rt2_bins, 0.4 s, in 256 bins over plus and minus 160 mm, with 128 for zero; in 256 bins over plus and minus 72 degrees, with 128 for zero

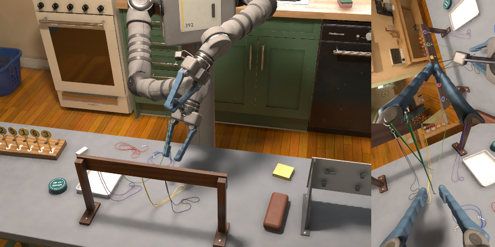R 721 -236 949, 52 -49 -70, -68 -73 0, 30. L 735 -230 1155, 42 -69 -59, -23 55 -81, 0. Camera 1907 -356 1965, -79 12 -60, 18 98 -5

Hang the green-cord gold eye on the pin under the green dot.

0 130 126 125 128 128 121 193 128 128 128 128 128 128 255
